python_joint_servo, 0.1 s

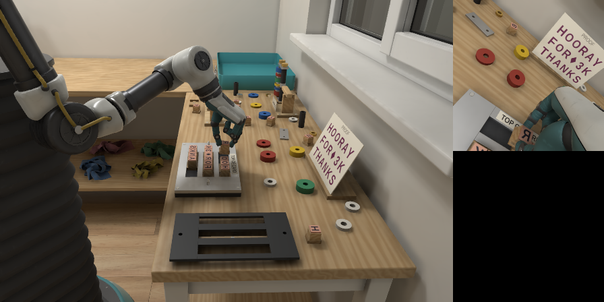R joints 6 11 99 -11 -86 49, 435 -353 78, -8 9 -99, 65 -75 -12, 8, tips 15 30 124, 15 62 125, 7 45 63, -10 42 56, -22 42 51. Torso joints 417. Base. Camera -200 -847 473, 70 54 -46, 62 -78 2
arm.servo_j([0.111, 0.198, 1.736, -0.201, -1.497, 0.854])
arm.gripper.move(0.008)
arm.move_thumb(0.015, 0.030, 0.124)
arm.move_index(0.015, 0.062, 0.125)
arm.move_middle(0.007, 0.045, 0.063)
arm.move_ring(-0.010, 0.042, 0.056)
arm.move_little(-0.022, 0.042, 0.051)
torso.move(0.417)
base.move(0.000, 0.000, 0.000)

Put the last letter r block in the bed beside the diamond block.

arm.servo_j([0.101, 0.189, 1.706, -0.211, -1.459, 0.862])
arm.gripper.move(0.000)
arm.move_thumb(0.016, 0.043, 0.121)
arm.move_index(0.017, 0.049, 0.121)
arm.move_middle(0.007, 0.045, 0.064)
arm.move_ring(-0.010, 0.042, 0.057)
arm.move_little(-0.021, 0.042, 0.051)
